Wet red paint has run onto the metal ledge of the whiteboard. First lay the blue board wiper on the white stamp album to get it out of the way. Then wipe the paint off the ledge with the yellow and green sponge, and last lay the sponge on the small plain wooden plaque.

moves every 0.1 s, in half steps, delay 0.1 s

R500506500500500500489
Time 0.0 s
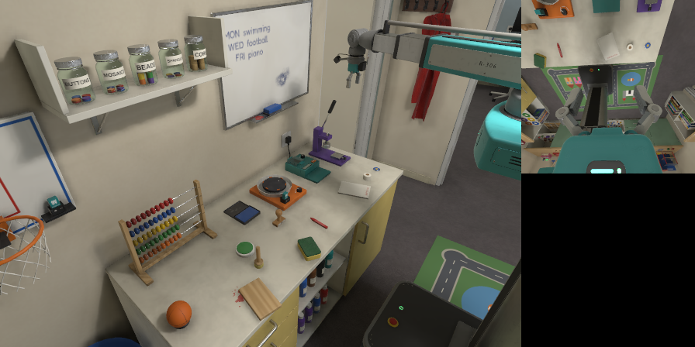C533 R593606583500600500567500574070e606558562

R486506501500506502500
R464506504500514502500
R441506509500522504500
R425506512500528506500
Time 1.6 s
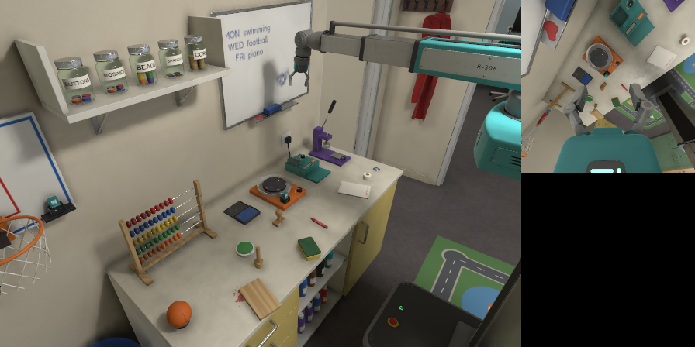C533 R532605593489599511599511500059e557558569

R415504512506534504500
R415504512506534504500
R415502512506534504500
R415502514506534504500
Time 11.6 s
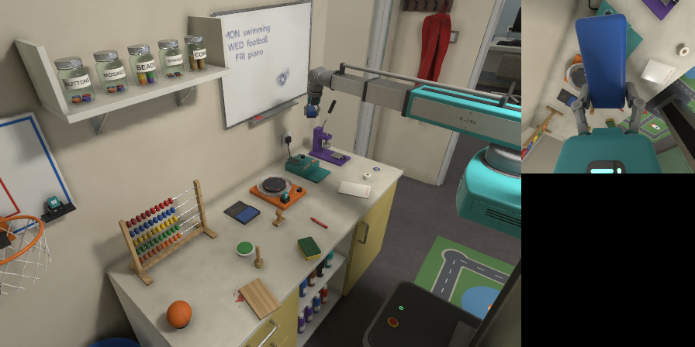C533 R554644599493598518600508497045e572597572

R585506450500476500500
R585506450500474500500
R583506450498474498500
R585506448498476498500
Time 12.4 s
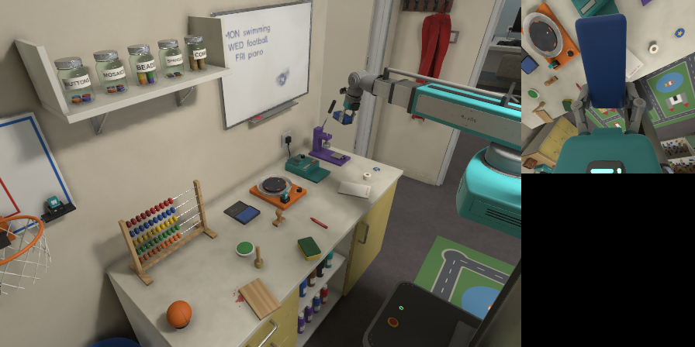C533 R591644576487598513593508535045e609597550

R585506450500476500500
R582506452500476500500
R566506459500480500500
R546506470500486498500
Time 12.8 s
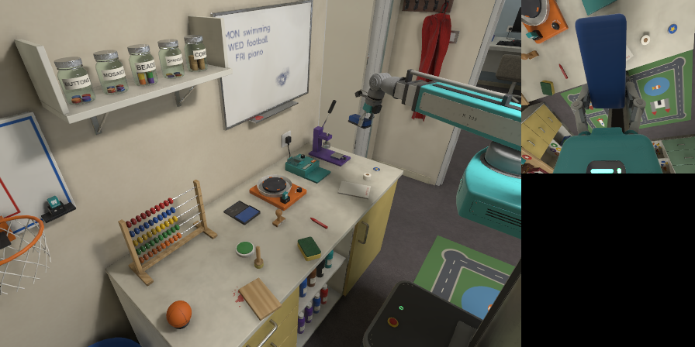C533 R609644565484598511585508552045e626597539

R523508485
hold
hold
hold
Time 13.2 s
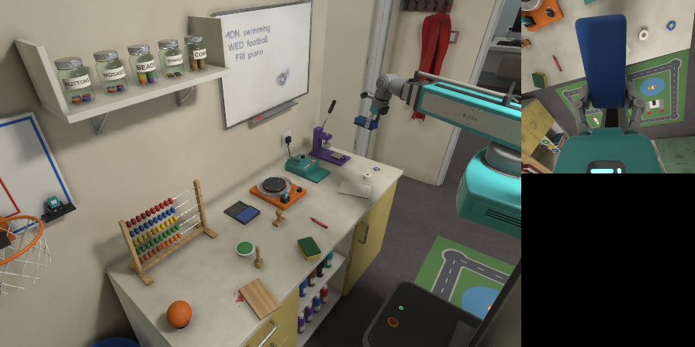C533 R613644562485598510583507555045e632597535

hold
hold
R500506500
R500512500e502506500
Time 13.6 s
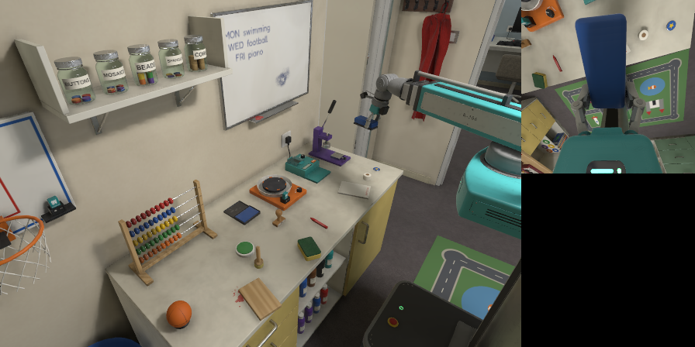C533 R613644562485598510583507555045e632597535

R500520500e502514500
R500528500e502522500
R500534500e502530500
R500542500e502536500
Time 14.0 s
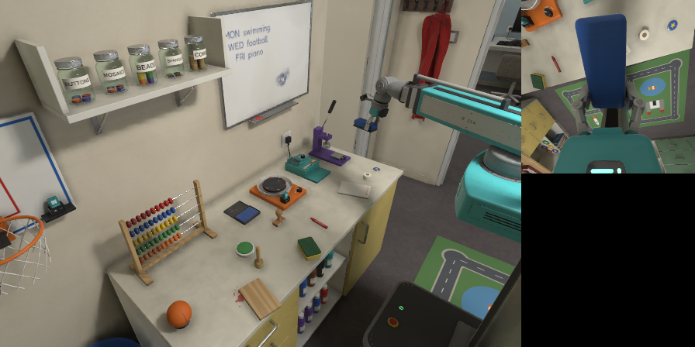C533 R613648562485598510583507555045e632600535

R500548500e502540500
R500556500e500544502
R500560500e500544502
R500562500e500544502
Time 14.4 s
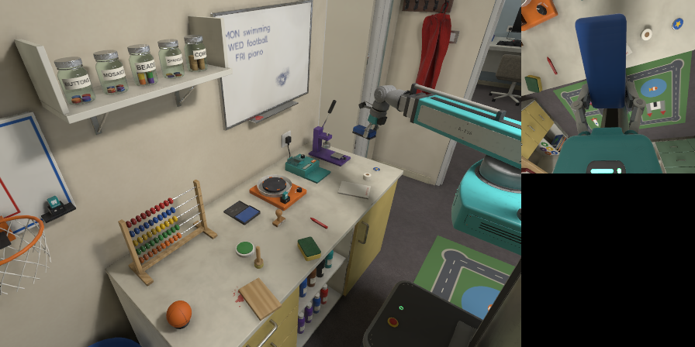C533 R613657563485598510583507555045e632609535

R500562500e500544502
R500560500e502544500
R500562500e502544500
R500562500e502544500
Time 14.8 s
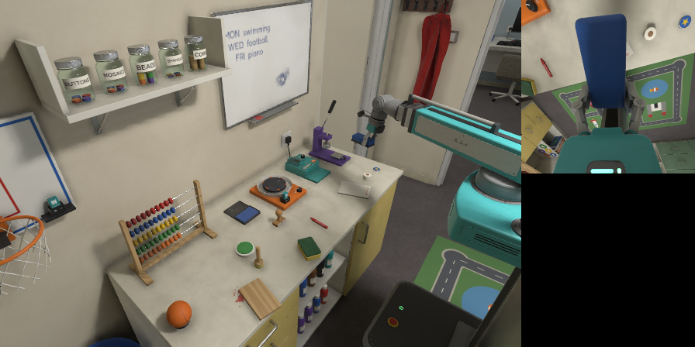C533 R613667563485598510583507555045e632619535

R500560500e502544500
R500560500e502544500
R500560500e502544500
R500560500e502544500
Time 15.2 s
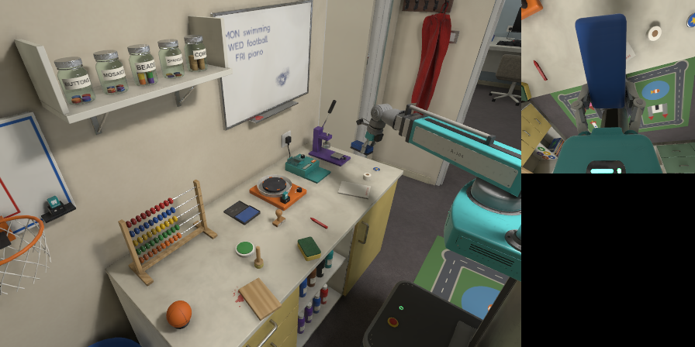C533 R613677563485598510583507555045e632629535

R500562500e502544500
R500562500e500544500
R500562498e500544500
R500562498e502544500
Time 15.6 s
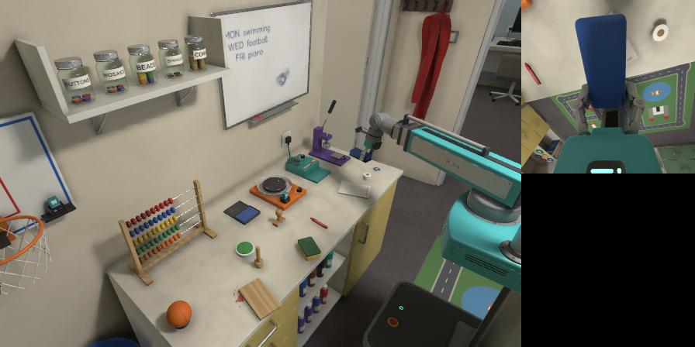C533 R613687563485598510583507555045e632639535

R500562500e502544500
R500562500e502544502
R500562500e502544502
R500562500e502544502
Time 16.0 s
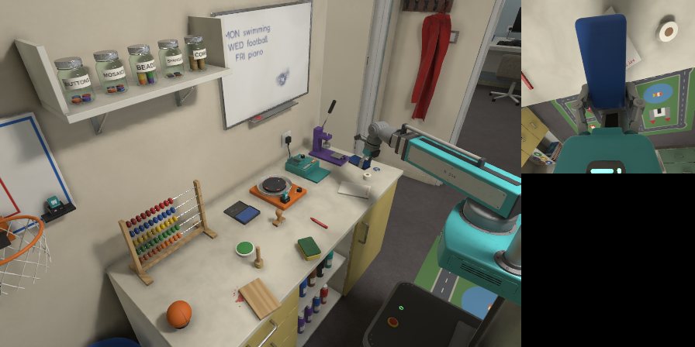C533 R613697562485598510583507555045e632649535

R500560500e502544502
R500562500e502544500
R500562500e500544502
R500562500e500544502
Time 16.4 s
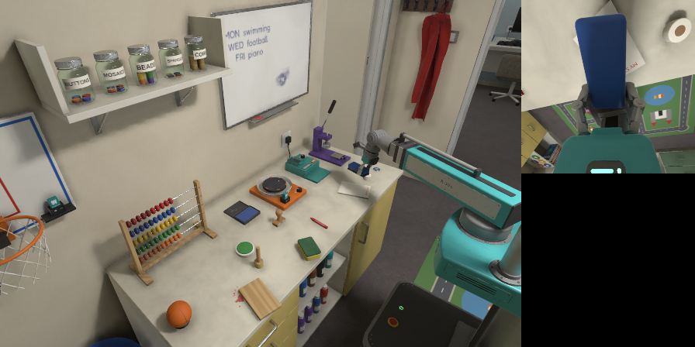C533 R613707562485598510583507555045e632659535

R500560500e502544500
R500560500e502544500
R500560500e502544500
R500560500e502544500
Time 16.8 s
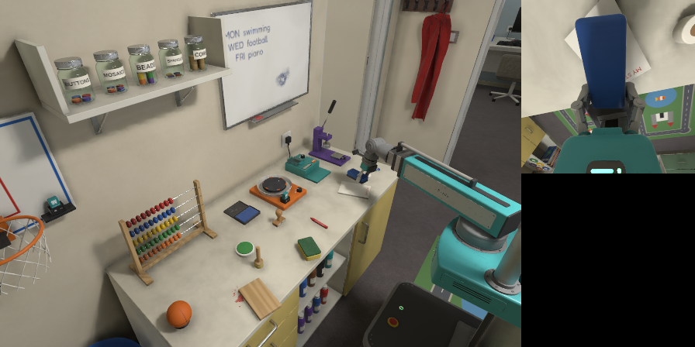C533 R613717562485598510583507555045e632669535

R500558500e502544500
R500552500e502544500
R500544500e504540498
R500532500e502528500
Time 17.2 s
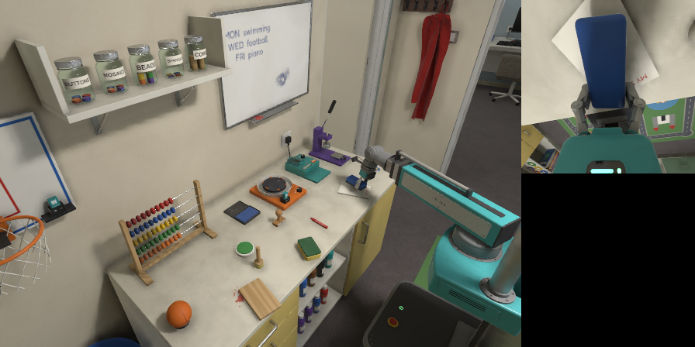C533 R613727563485598510583507555045e632679535

R500520500e502516500
R500512500e502508500
hold
hold
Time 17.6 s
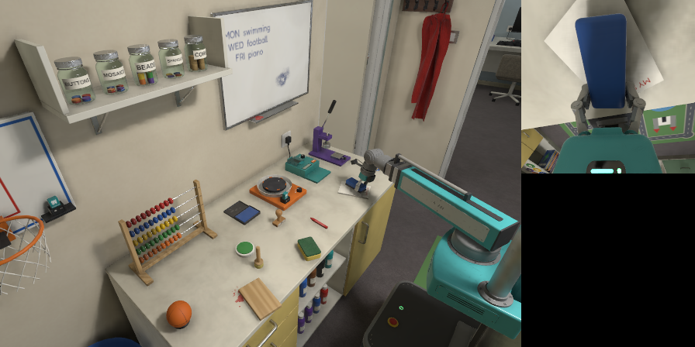C533 R613730563485598510583507555045e632683535

hold
hold
R500508500
hold
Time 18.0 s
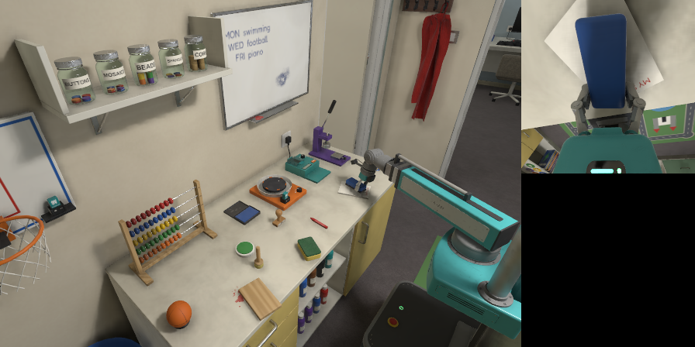C533 R613730563485598510583507555045e632683535

R500510500
R500510500
R500512500
R500512500
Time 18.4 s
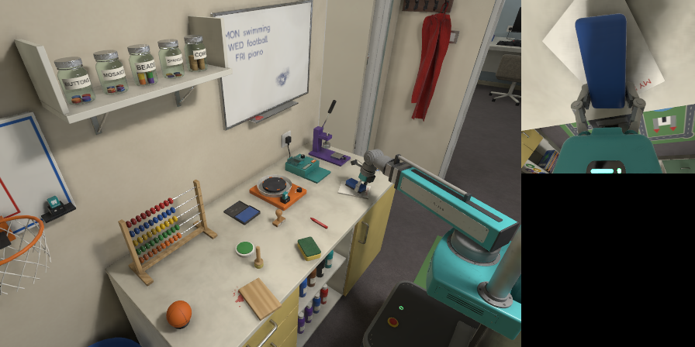C533 R613731563485598510583507555045e632683535

R500512500
R500512500
R500514498
R500516500
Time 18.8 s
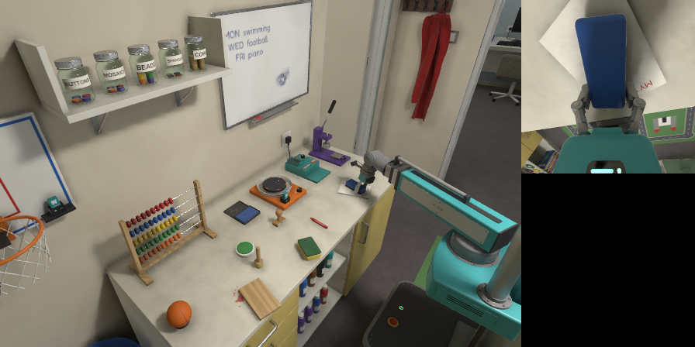C533 R613732563485598510583507555045e632685535

R500516500
R500506500
hold
hold
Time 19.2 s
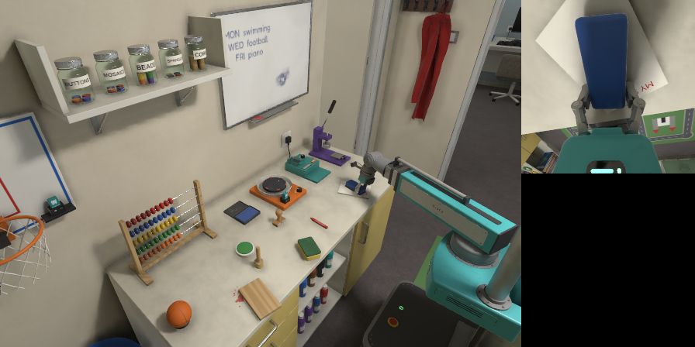C533 R613733562485598511583506555045e631686535

hold
hold
R500506500500500500515
hold
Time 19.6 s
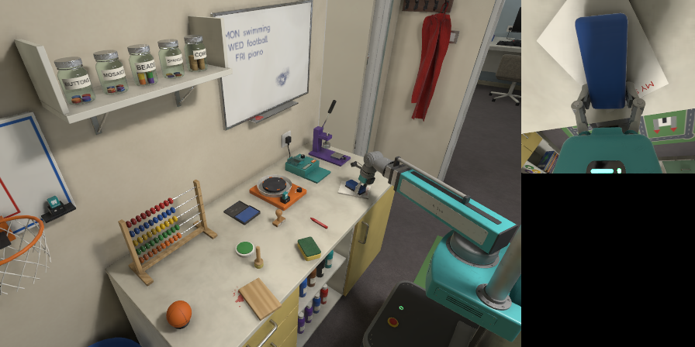C533 R613733562485598511583507555045e632686535

hold
hold
hold
hold
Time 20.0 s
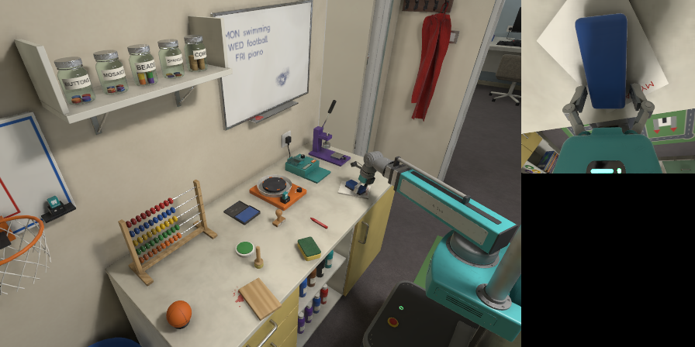C533 R613733562485598511583507555060e632686535

hold
hold
R500500500
R500486500e500482500
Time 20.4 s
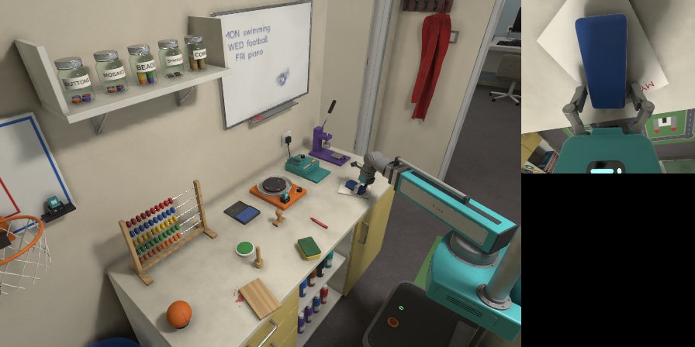C533 R613733562485598511583507555060e632686535

R500470500e500466500
R500458500e502458500
R500452500e502456500
R500452500e502456500
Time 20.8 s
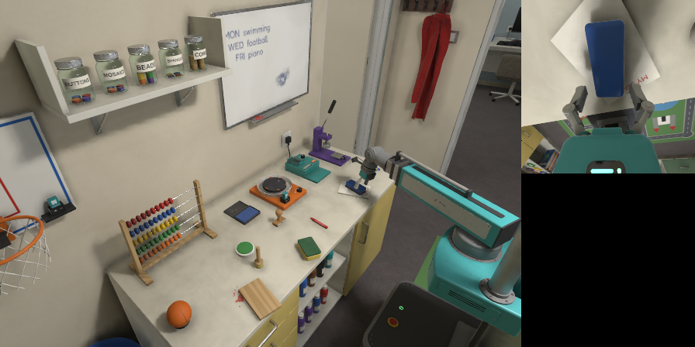C533 R613725562484598511583507555060e632679535

R500458500e500456500
R500472500e498464502
R500490500
hold
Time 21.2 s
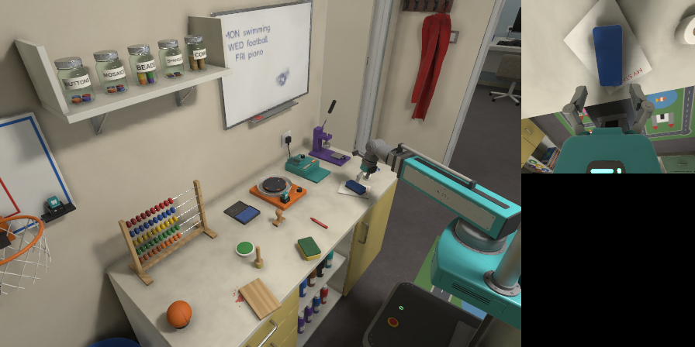C533 R613717562485598511583507555060e632670535

hold
R485506481500502500510
R466506458502504500500
R449504439504504500500
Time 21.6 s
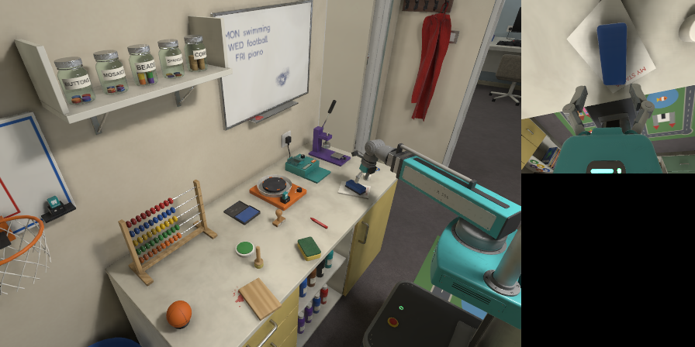C533 R611717560485598511584507554060e631670534

R441504429504506502500
R431504433504506502500
R423504440504506500500
R419504442504506500500
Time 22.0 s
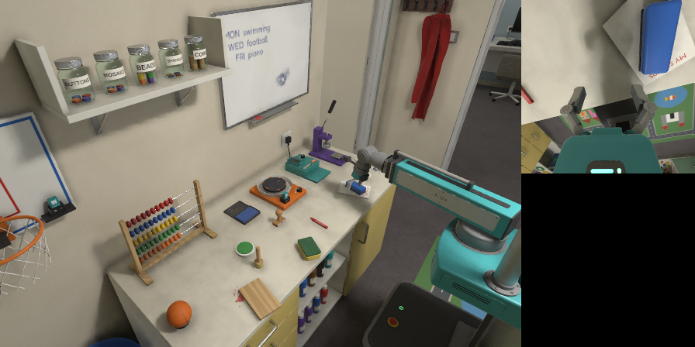C533 R597717545485598515586505551066e621670520

R419504438504506502500
R421504432504506502500
R423504428504508502500
R428504422504508502500
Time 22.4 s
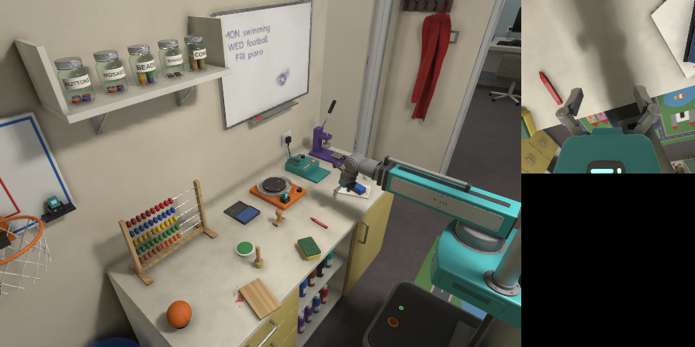C533 R579717531486597519588504547070e607670507

R434504419504506502500
R438504417504506500500
R442504415504506500500
R448504411504506502500
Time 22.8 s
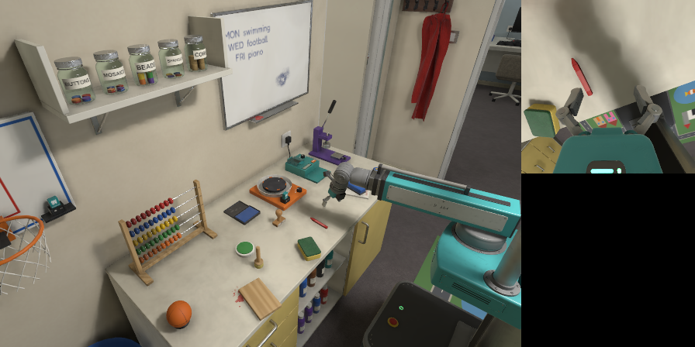C533 R565716513487596523591502542070e595670492

R456504410504506502500
R458504412502506500500
R456504414502506500500
R450504419504506500500
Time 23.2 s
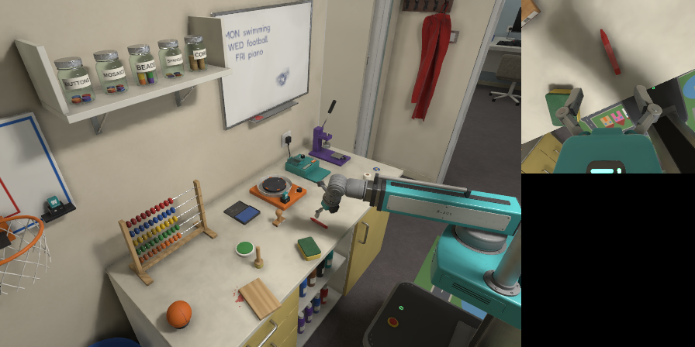C533 R555716494488595527593501538070e586670475

R442504421504506500500
R436504423502506500500
R437504427504506500500
R451504442
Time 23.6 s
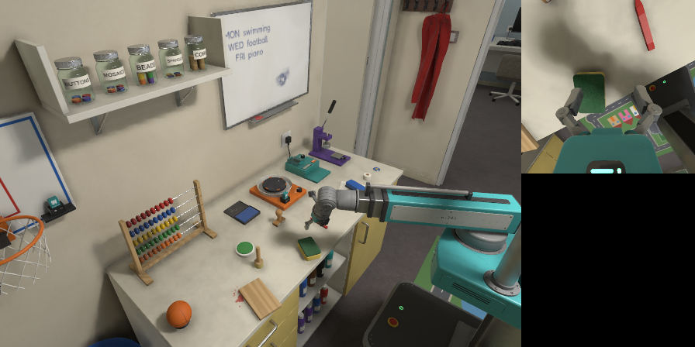C533 R542715477489594531594500533070e574670459

R464506458502502502500
R481506477500502502500
hold
hold
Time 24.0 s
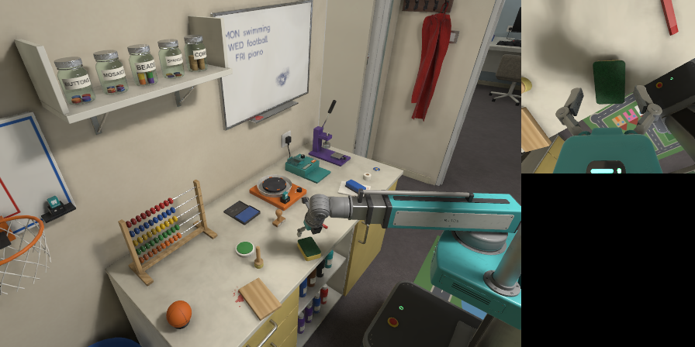C533 R536715469489594533595500531070e566670451

hold
R500504506
R500504510500500498500
R500506508
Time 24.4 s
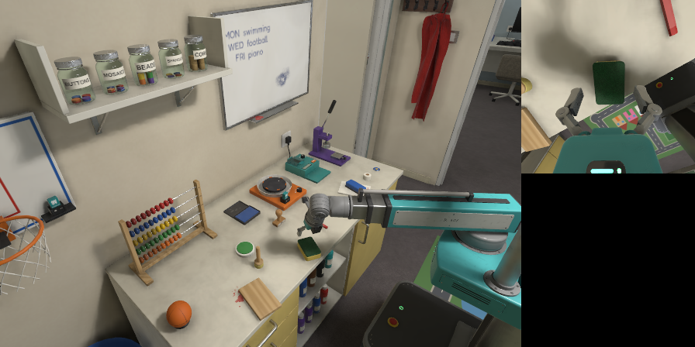C533 R536715470489594533595500531070e566670451

hold
hold
hold
R500510498
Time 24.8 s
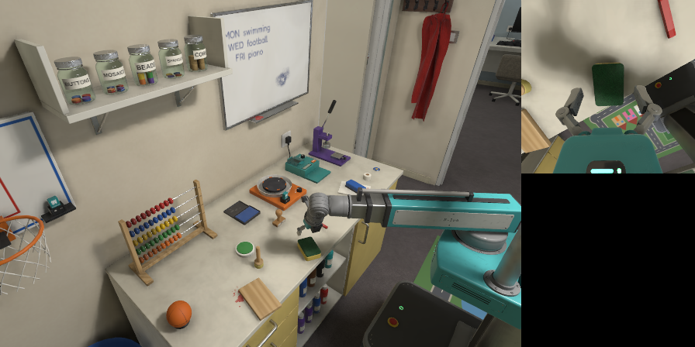C533 R536715470490594533595500531070e565670452

R500522500e500516500
R500540500e500532502
R500554500e500542502
R500562500e498546504
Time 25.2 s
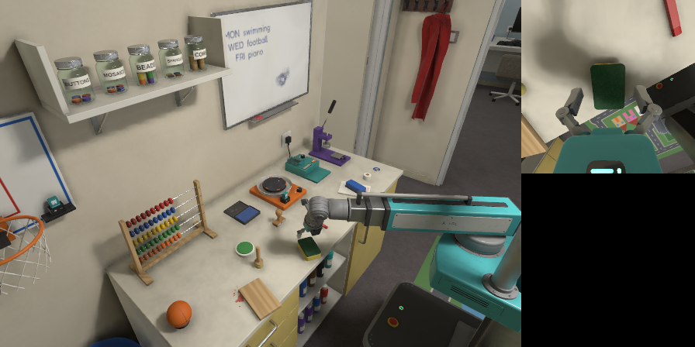C533 R536720470490594532595500531070e566674452

R500562500e498544506
R500562500e498544504
R500560500e500544502
R500552500e500544498
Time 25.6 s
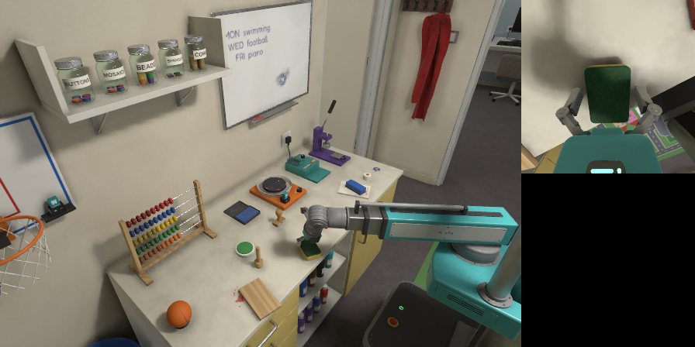C533 R536730470490594531595500531070e565684453

R500534500e502530496
hold
hold
hold
